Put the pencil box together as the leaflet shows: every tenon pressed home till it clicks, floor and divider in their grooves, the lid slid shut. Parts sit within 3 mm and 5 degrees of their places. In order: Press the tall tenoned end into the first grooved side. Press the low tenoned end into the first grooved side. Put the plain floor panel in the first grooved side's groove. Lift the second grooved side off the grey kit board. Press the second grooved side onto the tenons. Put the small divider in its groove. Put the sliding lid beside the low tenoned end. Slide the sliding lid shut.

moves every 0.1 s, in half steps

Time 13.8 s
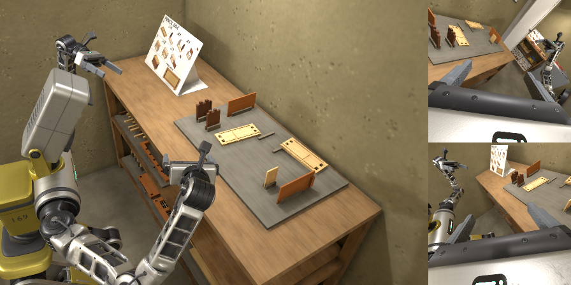C541 R493667426482537591598511515110e469705351 L414670538586531460473461412110e349723566

hold
R500496500 L500496500
R500486500e500486500 L500486500e500486500
R500472500e498470499 L500470500e503472499
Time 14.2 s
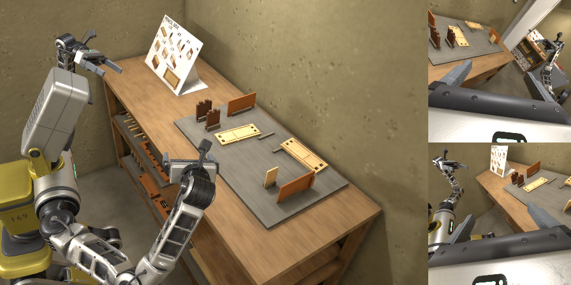C541 R493665426482537591598511515110e469704351 L414668538586531460473461412110e348721566

R500458500e500458500 L500458500e502460501
R500450500e503454506 L500450500e488448500
R500454500e503458506 L500454500e488450500
R500466500e500466500 L500466500e498466499
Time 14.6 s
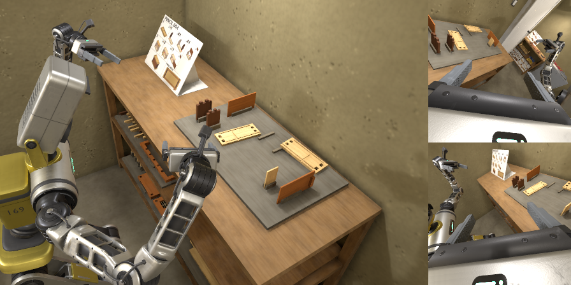C541 R493655426482537591598511515110e469694352 L414658538586531460473462412110e347711566

R500464500e500464500 L500464500e503466499
R500460500e500460500 L500460500e503462499
R500458500e500458500 L500458500e500458500
R500460500e499460497 L500460500e502460501
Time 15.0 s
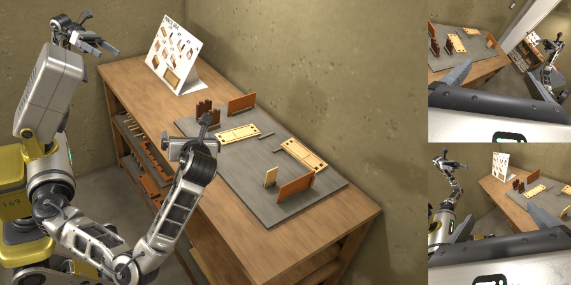C541 R493646426482537591598511515110e469686352 L414649538586531460473461412110e347702566

R500460500e498460499 L500460500e503460499
R500458500e500458500 L500458500e500458500
R500458500e500458500 L500458500e500458500
R500464500e497462496 L500464500e504466500
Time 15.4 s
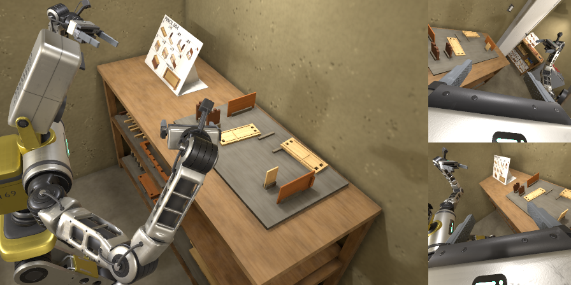C541 R493637426482537591598511515110e469677352 L414640538586531460473461412110e347693566

R500478500e495472493 L500478500e512480500
L500492500e507494499
Le504500500
R500498500
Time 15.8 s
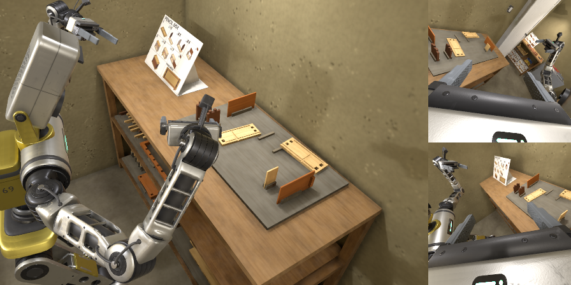C541 R493635426482537591598511515110e468673351 L414638538586531460473461412110e349691566

hold
hold
B501500499
B509500493
B523500482
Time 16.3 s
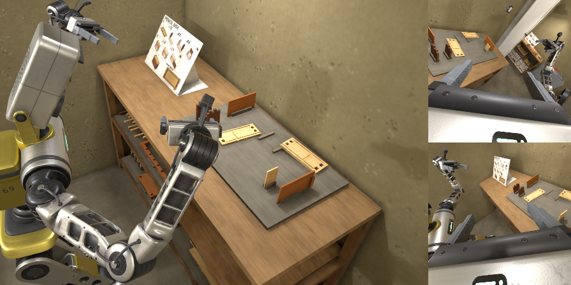C541 R494635425483537591598511514110e469673351 L416638538586530459472462412110e351691567

B538499470
R507504499 L509502500 B549498461
B555498456
B557498455
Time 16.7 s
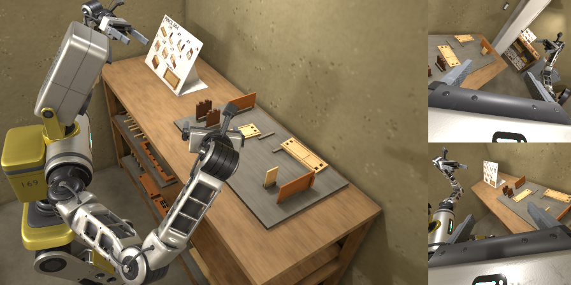C541 R511635419493537593599511503110e477673348 L446638540581531450463461416110e384691576

B554498457
B546498463
B535499472
B521499483
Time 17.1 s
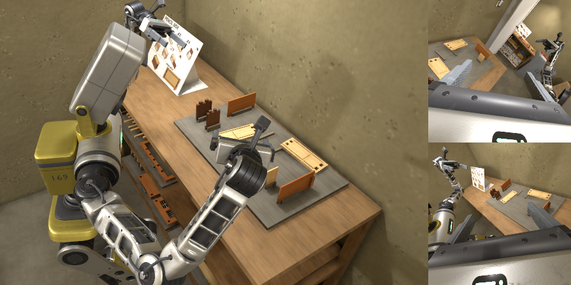C541 R528635411504537593599511492110e486673344 L477638538575531441453461421110e419691581

R496498503 L495498502
hold
hold
hold
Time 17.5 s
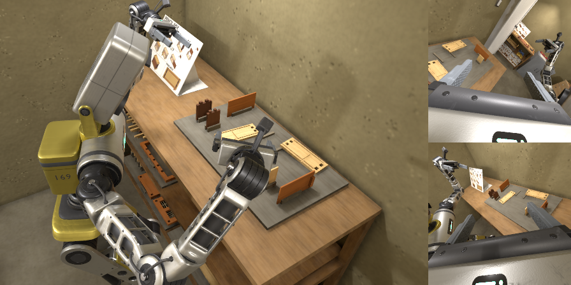C541 R528635410505537593599511491110e486673343 L478638538574531440452462421110e422691581

hold
hold
hold
hold
L504520509505504503500
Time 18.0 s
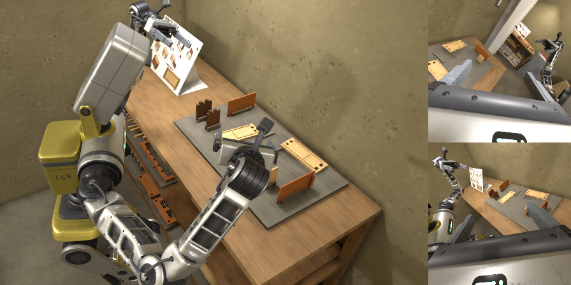C541 R528635410505537593599511491110e486673343 L479638538574531440452461421110e422691581

L508542523511508504500
L516564537518512508500
L520582546525516509500e504530493
L522594551528518511500e471520498
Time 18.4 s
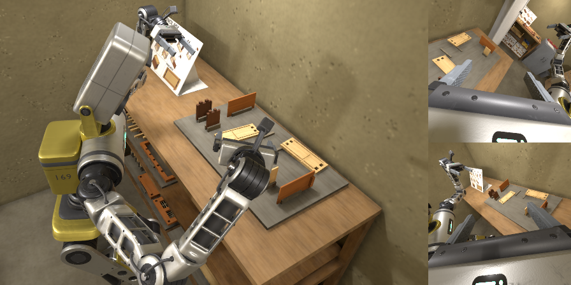C541 R529635410505537593599511491110e486673343 L482651545567542439447469421110e425697579

L522596556530520512500e455504503
L519596556530520512500e451488505
L522596556530518512494e459484504
L522596556530518512500e463476505
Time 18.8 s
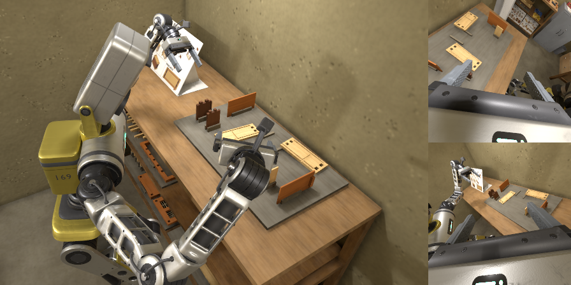C541 R528635410505537593599511491110e486673343 L487672557553561441437481424104e415697580

L521596557530518512500e475474504
L521594557529518509500e488472505
L524594557529520509500e493466505
L523594558530518512500e507474504
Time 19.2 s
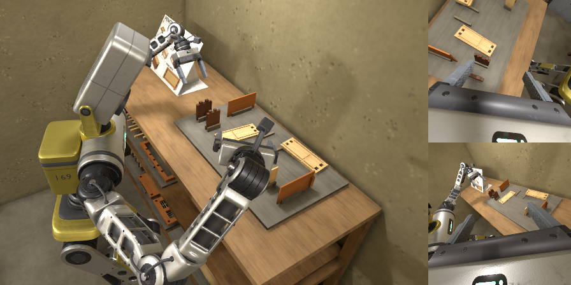C541 R528635410505537593599511491110e486673343 L491694570539577449428491432104e411690581

L520592559530518512500
L522588556529518509500
L522582551526518507500
L517564539521514507500
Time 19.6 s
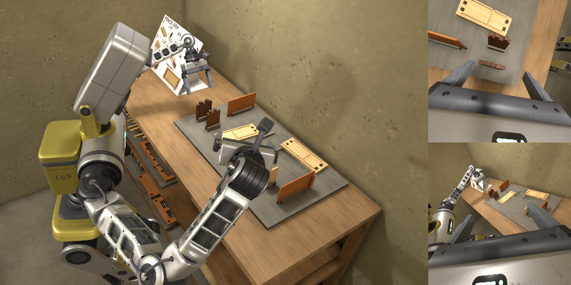C541 R528635410505537593599511491110e486673343 L496713582526589462419498441104e419693581

L511542526515508506500
L505518512
L503504504
hold
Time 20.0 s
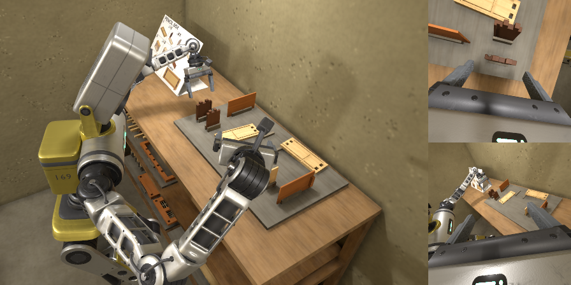C541 R528635410505537593599511491110e486673343 L497719586522592467417500444104e422695580

hold
L502518492
L506538485
L511550481
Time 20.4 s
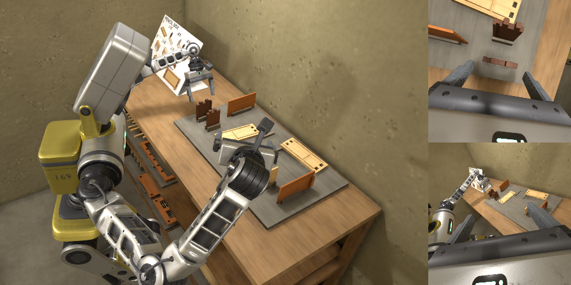C541 R528635410505537593599511491110e486673343 L498724584522592467417500444104e421696580

L513554480
L513554480
L512550482
L509538484
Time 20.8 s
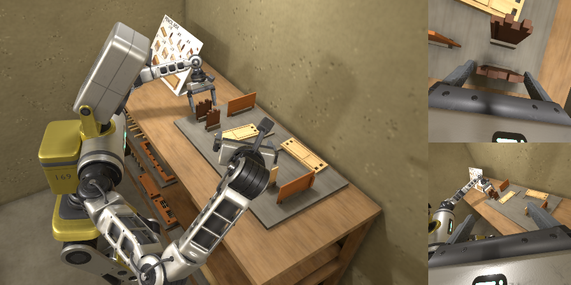C541 R529635410505537593599511491110e486673343 L501736580522592467417500444104e420699579

L506526490
L503514495
hold
hold
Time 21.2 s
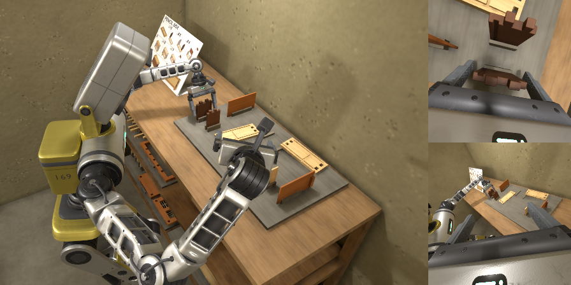C541 R528635410505537593599511491110e486673343 L501738579522592467417500444104e420701579

L500500500500500500460
L500500500500500500460
L500500500500500500460
L500500500500500500490
L500498500500500500490
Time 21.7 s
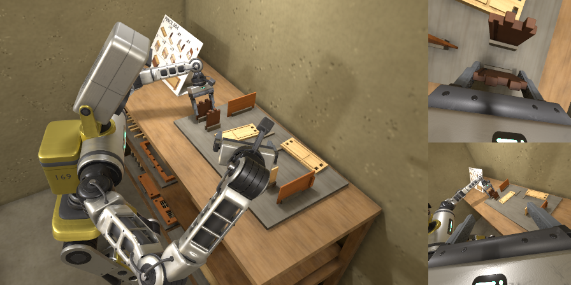C541 R528635410505537593599511491110e486673343 L501738579522592467417500444080e420701579

L500488500500500500490
L500476500
L500466500
L502460501
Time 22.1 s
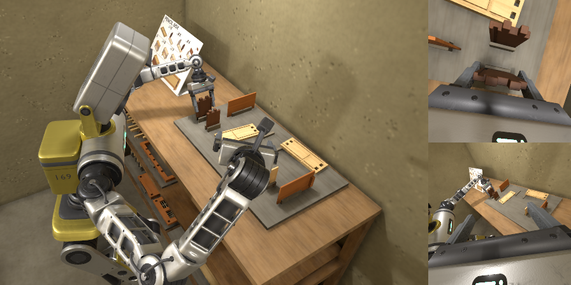C541 R528635410505537593599511491110e486673343 L501733579522592467417500444080e421700579

L500466500
L500476500
L500488500
hold
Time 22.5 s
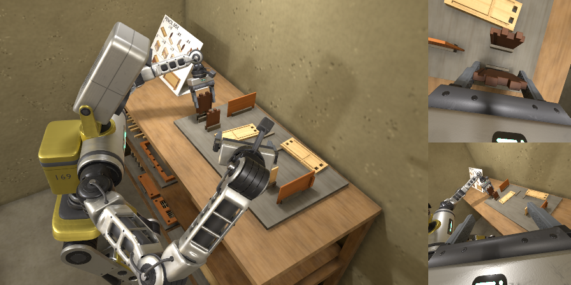C541 R528635410505537593599511491110e486673343 L501728579522592467417500444080e422698579

hold
hold
L501486498500494500500
L504470497500486500500
L506454494500476500500
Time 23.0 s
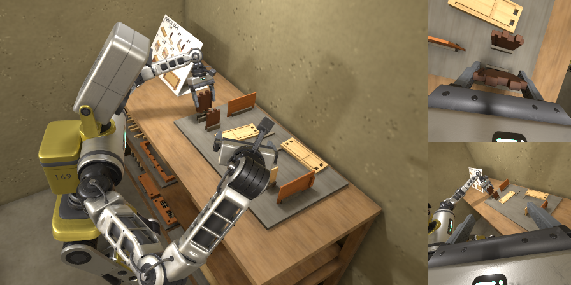C541 R529635410505537593599511491110e486673343 L502725578524592468420500440080e422697580

L510444490498470499500
L513438484498466499500
L517440477500464500500
L522444469501464498500
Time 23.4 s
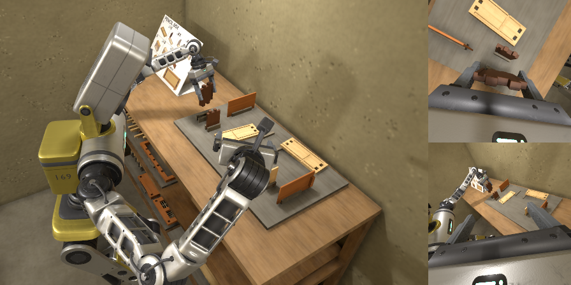C541 R528635410505537593599511491110e486673343 L504713575532591475438500422080e423695580

L526450462500466500500
L528460458500464500500
L531468453498464499500
L534478448498464499500e538494494
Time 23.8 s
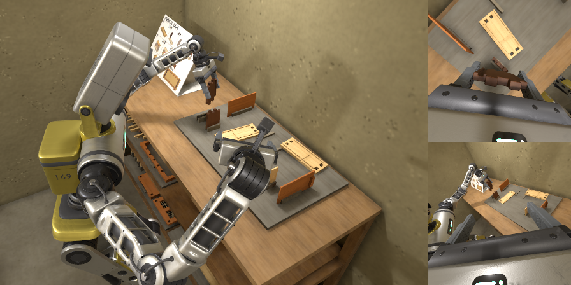C541 R528635410505537593599511491110e486673343 L511703566538591484461500408080e431695579

L535490446498464499500e543500489
L534506448500466500500e542510487
L533520449500466500500e541514484
L529532456498464499500
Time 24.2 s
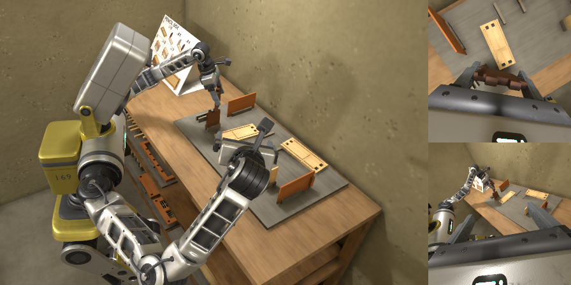C541 R529635410505537593599511491110e486673343 L518704554540591495487500401080e440696576

L523544462498464499500
L519554469500464500500
L516558475500464500500
L510562483500464500500
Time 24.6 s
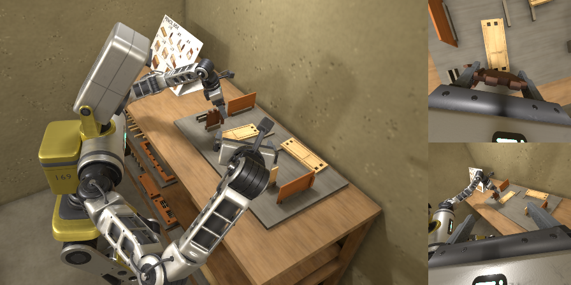C541 R529635410505537593599511491110e486673343 L523715547541591506515500401080e445702573

L506564490500466500500
L504564493498468499500
L502560497498468499500
L501544498500476500500
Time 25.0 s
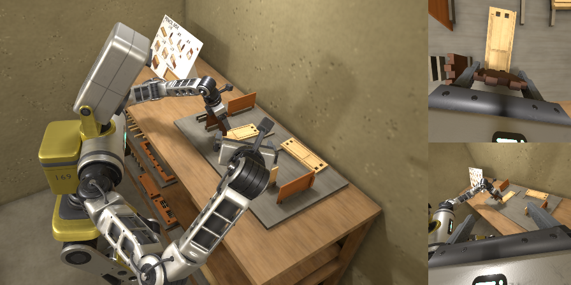C541 R529635410505537593599511491110e486673343 L524729546538591515540499408080e445708570

L500528500500484500500
L500514500500492500500
hold
hold
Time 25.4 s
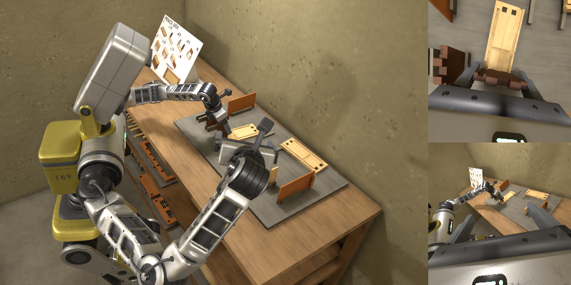C541 R529635410505537593599511491110e486673343 L524733545537591518546499411080e445709569

hold
L498506499
L497514501501500503500
L497516501
L500512500
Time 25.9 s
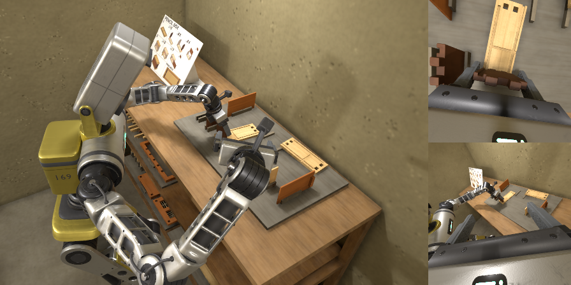C541 R529635410505537593599511491110e486673343 L523736545536592519546500411080e445710569

L500510500
L500514500
L500518500
L500520500
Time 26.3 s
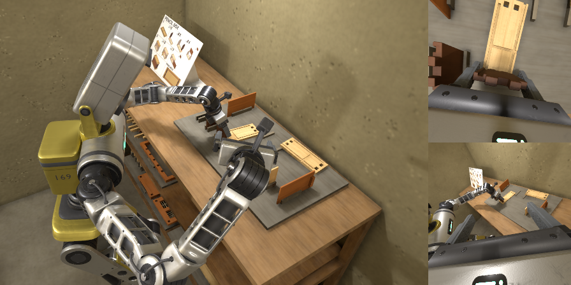C541 R528635410505537593599511491110e486673343 L523737545536591519546500411080e444711569

L500524500
L500528500
hold
hold
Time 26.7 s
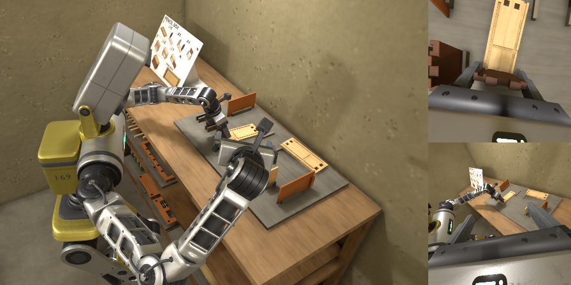C541 R528635410505537593599511491110e486673343 L523738545537591519546500411080e444711569

hold
L500514500
L500506500
L500500500
L500494500
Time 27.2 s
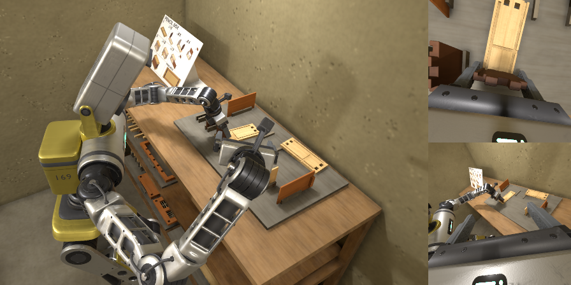C541 R529635410505537593599511491110e486673343 L523738545536591519546500411080e444711569

L500492500
hold
hold
hold
L500506500
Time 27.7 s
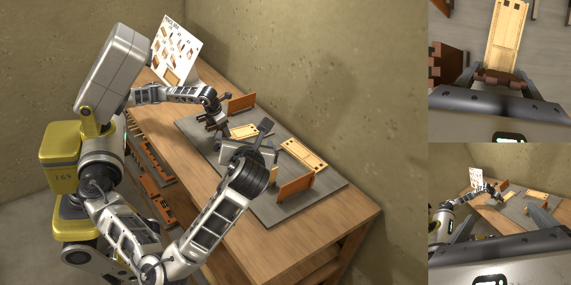C541 R529635410505537593599511491110e486673343 L524738545536592519546500411080e445711569

L500512500
L500506500
L500502500
hold
L500502500500500500520
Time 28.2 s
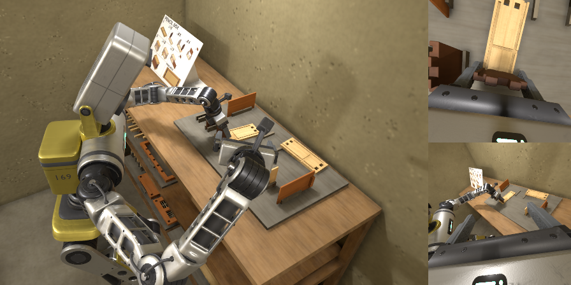C541 R528635410505537593599511491110e486673343 L524738545536591519546500411080e444711569

hold
L500500500
hold
L498496499
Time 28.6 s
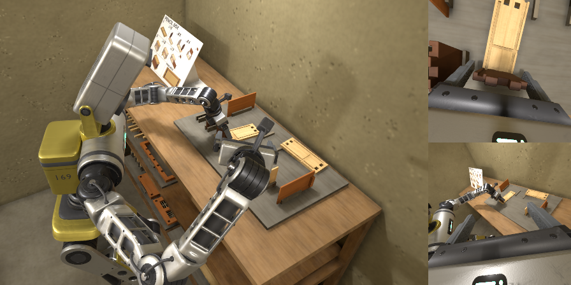C541 R528635410505537593599511491110e486673343 L524738545536591519546500411100e444711569

L493480496
L486460492
L477440487
L473428487500502500500e506462515
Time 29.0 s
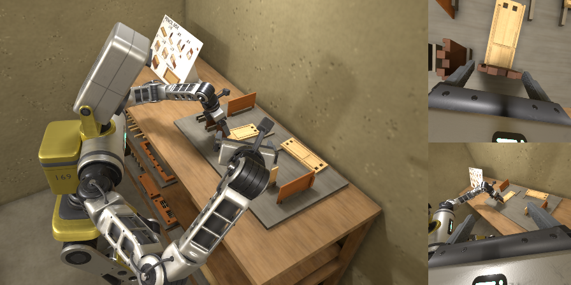C541 R529635410505537593599511491110e486673343 L520730544536591519546500411100e445708570

L476434494500512500500e494448524
L483448502500524500500e482452524
L489468512498532499500e470464522
L494484519498536499500e462478520
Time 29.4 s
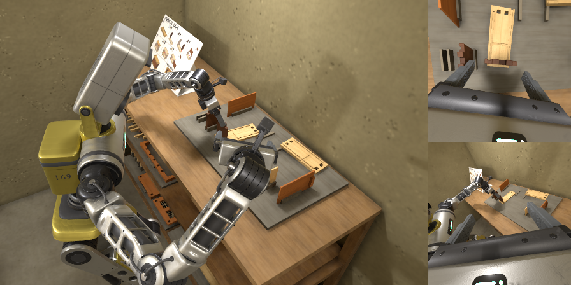C541 R528635410505537593599511491110e486673343 L516719544539591513532500405100e441699575

L494492524498538499500
L493496526499538497500
L493498526499538497500
L493498526501538498491
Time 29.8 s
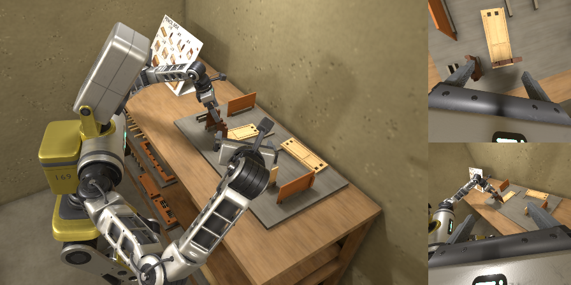C541 R528635410505537593599511491110e486673343 L515717549542591500503499400100e432695579

L493500526501538498500
L492502527499538497500
L492502527498538499500
L493502526500538500500
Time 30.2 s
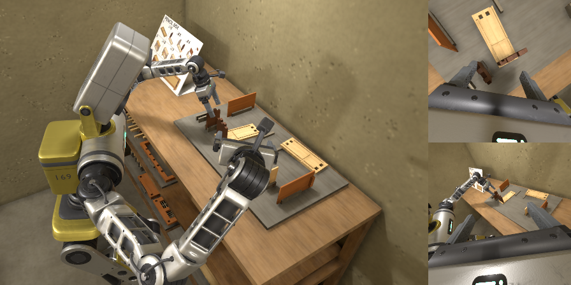C541 R528635410505537593599511491110e486673343 L513718555542590487474498403091e425692580

L491504525501538498500
L490504526499538497500
L490502526499538497500
L490504526501538498500
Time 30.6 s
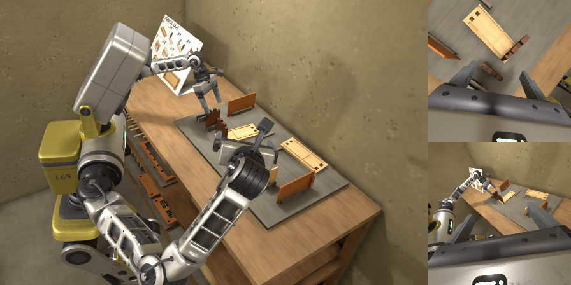C541 R528635410505537593599511491110e486673343 L511718561537589476447499415091e422691581

L490504526501538498500
L490504526500538500500
L490502526500536500500
L489502524501534498500
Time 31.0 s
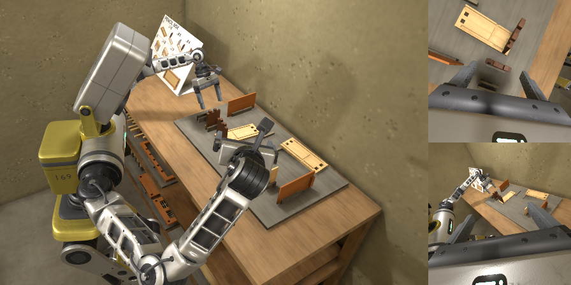C541 R529635410505537593599511491110e486673343 L509719567530589466426499433091e424692581

L493502517501526498500
L496502511500516500500
L497502505500508500500
L499500502
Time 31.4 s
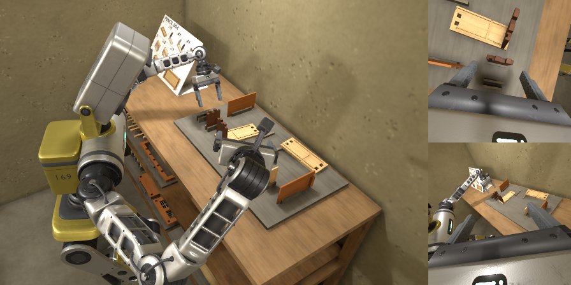C541 R529635410505537593599511491110e486673343 L507719569525589462417500445091e425693580

hold
hold
L505514496
L508528490
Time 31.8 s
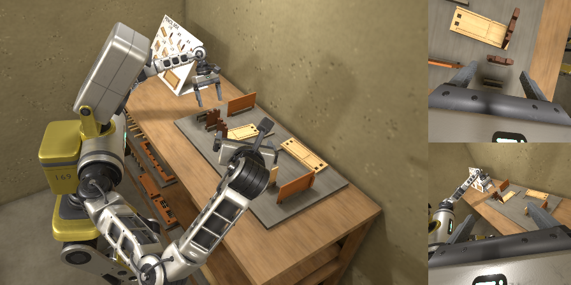C541 R528635410505537593599511491110e486673343 L508720569525589462417500444091e426693580

L509538484
L512542482
L513546480
L512546482
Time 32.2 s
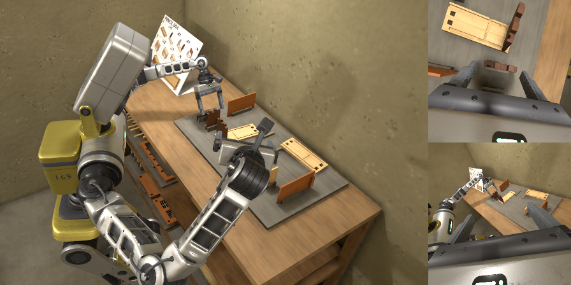C541 R528635410505537593599511491110e486673343 L510729565525589462417500445091e426696579

L511540483
L508532486
L506526490
L505520491
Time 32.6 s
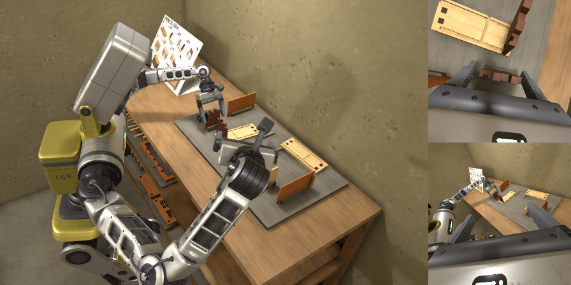C541 R528635410505537593599511491110e486673343 L512737562525589462417500444091e427699579

L503512495
hold
hold
L500498500500500500460
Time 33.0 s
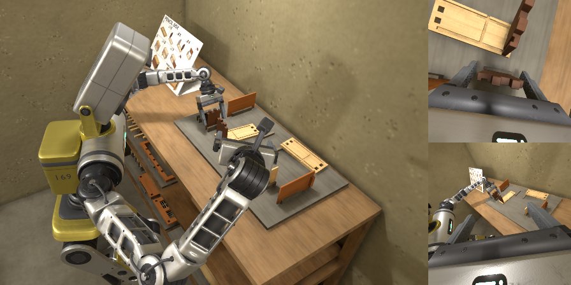C541 R528635410505537593599511491110e486673343 L513739562525589462417500444091e427699578

L500498500500500500460
L500498500500500500460
L500500500500500500490
L500498500500500500490
L500488500500500500490
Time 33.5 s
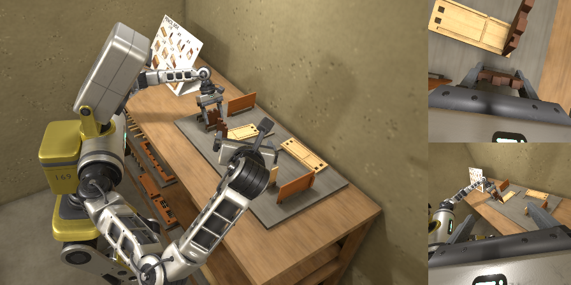C541 R528635410505537593599511491110e486673343 L513738562525589462417500444067e427699578

L500476500
L502466501
L500462500
L500466500
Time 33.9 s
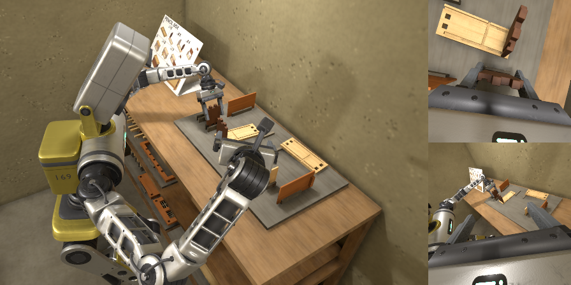C541 R529635410505537593599511491110e486673343 L513732562525589462417500444067e428698579

L500476500
L500488500
hold
hold
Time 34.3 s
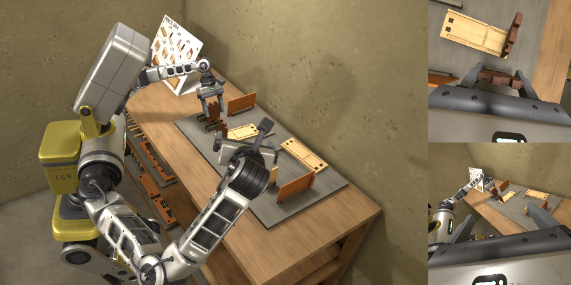C541 R529635410505537593599511491110e486673343 L513728562525589462417500444067e429697579

L502488501500492500500
L506474501500484500500
L512458502500476500500
L517450503500470500500
